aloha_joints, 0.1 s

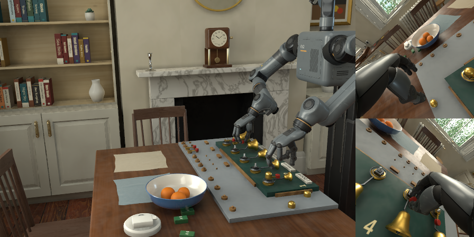R joints 32 46 -83 117 -2 -73 93, 434 -55 102, 0 -1 -100, 100 2 0, 10, tips 17 34 123, 25 61 124, 6 61 124, -13 42 57. L joints 13 104 -60 110 23 -12 79, 474 476 182, 0 0 -100, -100 -3 0, 63, tips 17 -7 124, 27 -86 125, 6 -87 125, -13 -40 67. Torso joints 762. Base. Camera 1011 1602 654, -14 -96 -24, -99 15 -3
[0.220, 1.808, -1.048, 1.925, 0.399, -0.207, 1.371, 0.65, 0.017, -0.007, 0.124, 0.027, -0.086, 0.125, 0.006, -0.087, 0.125, -0.013, -0.040, 0.067, 0.557, 0.799, -1.446, 2.035, -0.028, -1.281, 1.623, 0.11, 0.017, 0.034, 0.123, 0.025, 0.061, 0.124, 0.006, 0.061, 0.124, -0.013, 0.042, 0.057, 0.762, 0.000, 0.000, 0.000]

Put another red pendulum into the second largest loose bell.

[0.219, 1.808, -1.047, 1.925, 0.399, -0.206, 1.371, 0.66, 0.017, -0.007, 0.124, 0.027, -0.086, 0.125, 0.006, -0.088, 0.125, -0.013, -0.040, 0.066, 0.557, 0.800, -1.446, 2.030, -0.023, -1.271, 1.619, 0.00, 0.018, 0.043, 0.121, 0.025, 0.057, 0.123, 0.006, 0.056, 0.122, -0.013, 0.041, 0.057, 0.762, 0.000, 0.000, 0.000]
